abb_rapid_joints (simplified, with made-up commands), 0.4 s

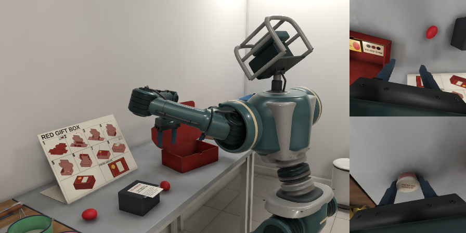R joints 78 28 -87 46 90 -59 -14, 680 -246 801, 32 19 -93, -50 87 0, 56. L joints 117 49 -113 114 98 -78 61, 441 203 956, 14 1 -99, 1 100 1, 65. Torso joints 332. Base. Camera -602 1022 1390, 75 -62 -23, -64 -76 -2
T_ROB_R: MoveAbsJ [77.6,28.2,-87.2,46.0,89.6,-58.8,-13.9], v10, fine, tool0;
T_ROB_R: g_MoveTo 55.9;
T_ROB_L: MoveAbsJ [117.2,48.7,-112.8,113.5,98.5,-78.1,60.9], v10, fine, tool0;
T_ROB_L: g_MoveTo 64.9;
Set_torso [331.9];
Set_base [0.0,0.0,0.0];

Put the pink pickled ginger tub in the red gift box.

T_ROB_R: MoveAbsJ [80.0,29.8,-86.6,49.0,89.2,-61.6,-12.2], v80, fine, tool0;
T_ROB_R: g_MoveTo 52.1;
